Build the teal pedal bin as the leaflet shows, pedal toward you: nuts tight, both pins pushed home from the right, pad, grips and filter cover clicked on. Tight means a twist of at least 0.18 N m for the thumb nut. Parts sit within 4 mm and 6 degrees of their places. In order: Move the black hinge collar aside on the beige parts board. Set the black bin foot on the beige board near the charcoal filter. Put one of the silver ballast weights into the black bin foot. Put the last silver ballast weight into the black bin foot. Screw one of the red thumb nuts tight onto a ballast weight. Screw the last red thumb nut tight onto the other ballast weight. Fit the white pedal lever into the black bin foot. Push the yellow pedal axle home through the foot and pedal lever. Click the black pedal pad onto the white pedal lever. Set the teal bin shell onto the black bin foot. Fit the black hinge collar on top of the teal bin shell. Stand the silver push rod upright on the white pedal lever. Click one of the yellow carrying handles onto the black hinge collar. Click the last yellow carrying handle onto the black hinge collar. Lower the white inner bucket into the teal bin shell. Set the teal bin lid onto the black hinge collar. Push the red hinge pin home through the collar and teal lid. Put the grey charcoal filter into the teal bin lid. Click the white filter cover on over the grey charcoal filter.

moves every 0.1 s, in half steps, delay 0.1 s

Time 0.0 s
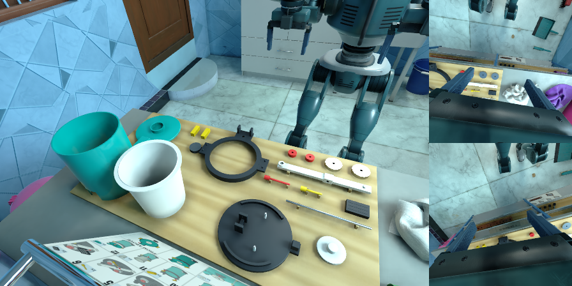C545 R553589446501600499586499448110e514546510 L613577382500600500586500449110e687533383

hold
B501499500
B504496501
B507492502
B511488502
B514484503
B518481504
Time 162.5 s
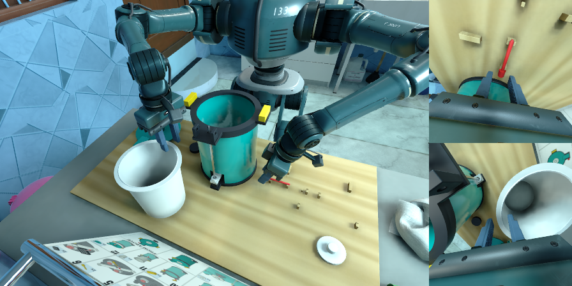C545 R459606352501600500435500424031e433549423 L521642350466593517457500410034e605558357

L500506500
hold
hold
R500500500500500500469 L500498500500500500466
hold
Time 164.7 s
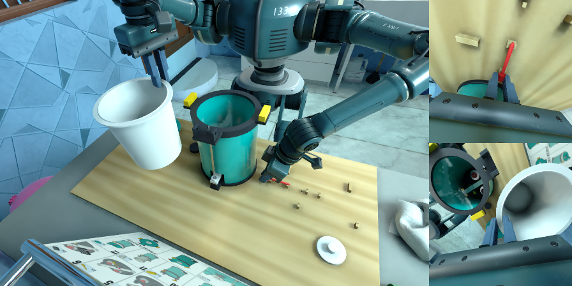C545 R463559363501600500435501424013e438524432 L521644350466593517457500410012e605558356

R550412549498498501500e532430538
R566430550498490501500e531442536
R582444549496482502500e530454525
R593462546497478504500e529466515
R600478543497478504500e530474508
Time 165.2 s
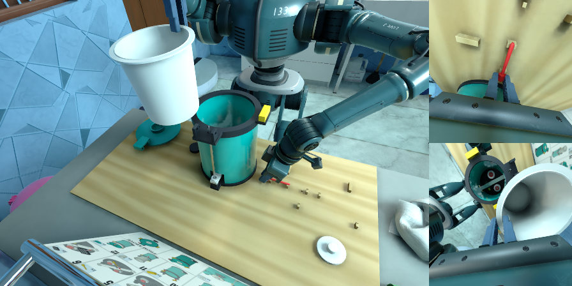C545 R480539377500600498443498418013e446510440 L521643350466593517457500410012e604558356

R602498537496478502500e530480503
R594514534496478502500
R567530523496486502500
R537538513498494501500
R513528505
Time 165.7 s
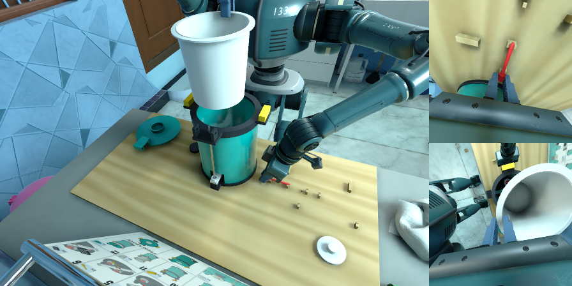C545 R504542386498600495458495409013e452507439 L521643350466593517457500410012e604558356

hold
hold
hold
hold
R504506498496500500500
R507518497
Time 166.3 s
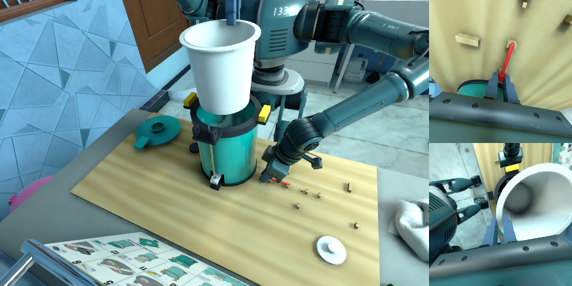C545 R505545387499600495458495409013e451507439 L521643350466593517457500410012e604558356

R505542497
R502564499
R497574499
R498576501e485516492
R500576500e489514492
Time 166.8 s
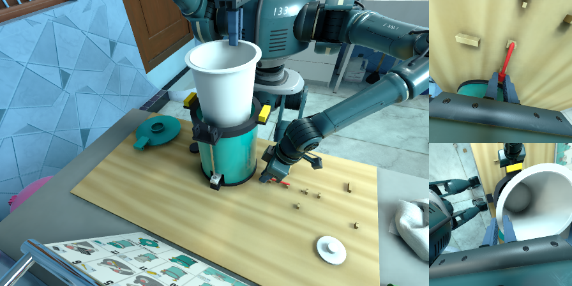C545 R505560386499600494458494409013e447512437 L521644350466593517457500410012e604558356

R500574500
R500574500
R500570500
R501548502
R500524500
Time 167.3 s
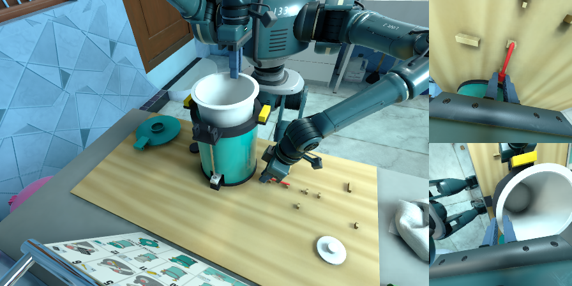C545 R505580386499600494458494409013e445517433 L521644350466593517457500410012e604558356

hold
R500500500
hold
hold
R498510501
R497520499
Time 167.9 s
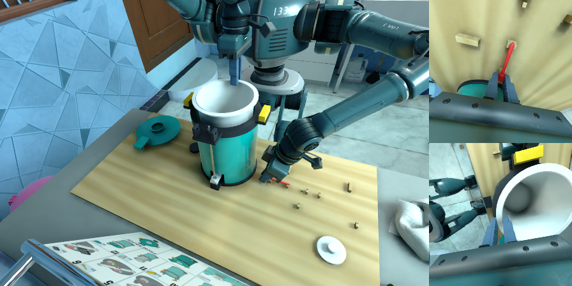C545 R505582386499600494458494409013e444518432 L521643350466593517457500410012e604558356

R497522499
R500518500
R500520500
R500522500
R500516500
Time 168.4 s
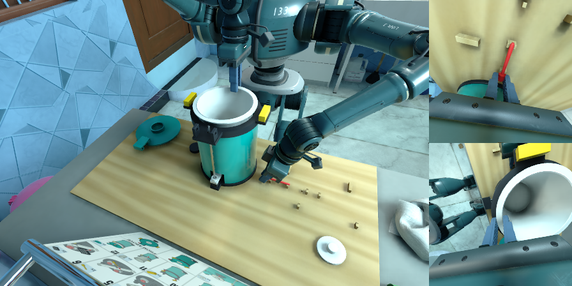C545 R505588386499600494458494409013e444520431 L521643350466593517457500410012e604558356

R500508500
R500504500
hold
hold
hold
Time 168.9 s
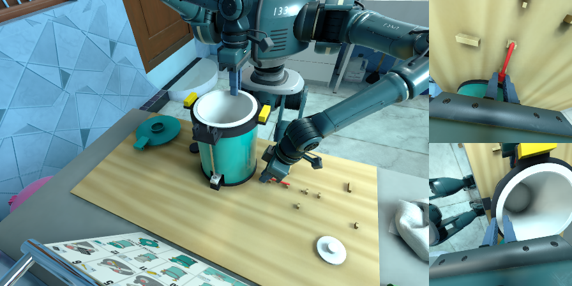C545 R505590386499600494458494409013e444521430 L521643350466593517457500410012e604558356

hold
R500504500498500501516
hold
hold
hold
R499492503e503492505
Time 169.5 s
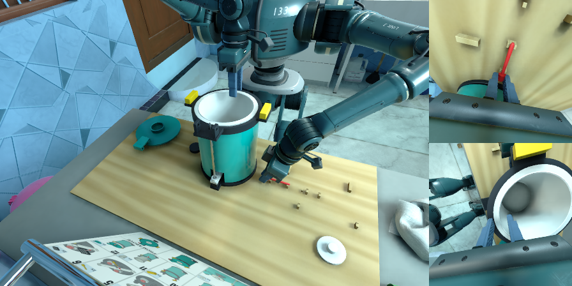C545 R505590386499600493458493409029e444520430 L521644350466593517457500410012e604558356

R497472504e502486513
R479460512e486486527
R451466528e461492543
R424486541500500500518e438504561
R404516551e423522571
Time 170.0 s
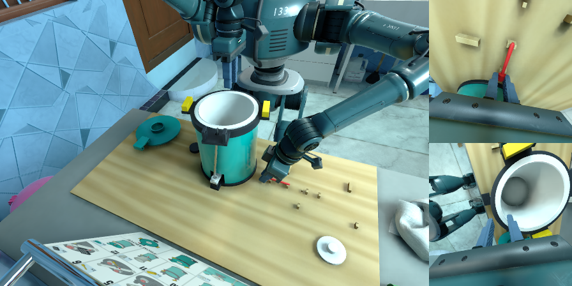C545 R498583390499600493458493409029e436518440 L521643350466593517457500410012e604558356

R398542551503504501534e422536573
R402562545502510499500e431544569
R406574539504518498528
R410578535504524498500
R412582534504528500500
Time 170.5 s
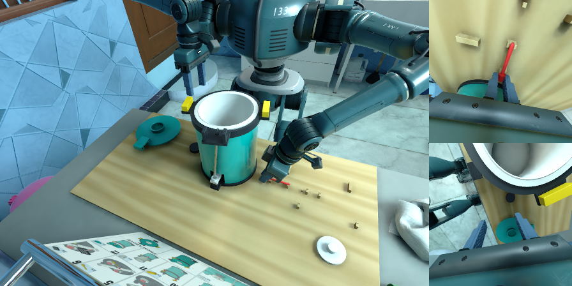C545 R470597402499600495449495414071e416531459 L521643350466593517457500410012e605558356

R411582532504530500500
R413582531504530498500e469552560
R412582529501530497500e472566562
R412582529502530499500e475574563
R410584530504530498500e482574560
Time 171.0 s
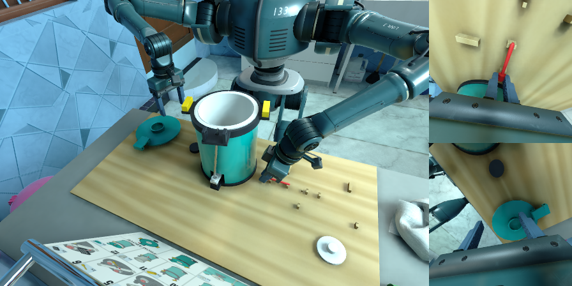C545 R445621410500600498427498432076e407549476 L521643350466593517457500410012e605558356

R421572525502522499500
R436556520500512500500
R460534513500506500500e499526525
R483516506e499518512
hold
